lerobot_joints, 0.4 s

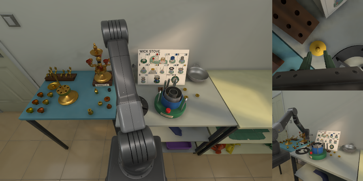R joints -14 62 74 0 44 50, 633 73 840, 0 -1 -100, -58 -82 0, 34. Torso joints 535. Base. Head 0 48. Camera -88 1 1575, 67 0 -75, 0 -100 0
{"j1.pos": -13.8, "j2.pos": 62.5, "j3.pos": 73.7, "j4.pos": -0.5, "j5.pos": 43.8, "j6.pos": 49.5, "grip.pos": 31, "t1.pos": 535.0, "forward.pos": 0.0, "left.pos": 0.0, "turn_left.pos": 0.0, "pan.pos": 0.1, "tilt.pos": 48.1}

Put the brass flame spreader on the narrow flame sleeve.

{"j1.pos": -13.6, "j2.pos": 62.5, "j3.pos": 73.6, "j4.pos": -0.4, "j5.pos": 43.8, "j6.pos": 49.3, "grip.pos": 31, "t1.pos": 535.0, "forward.pos": 0.0, "left.pos": -0.1, "turn_left.pos": 0.0, "pan.pos": 0.1, "tilt.pos": 48.1}
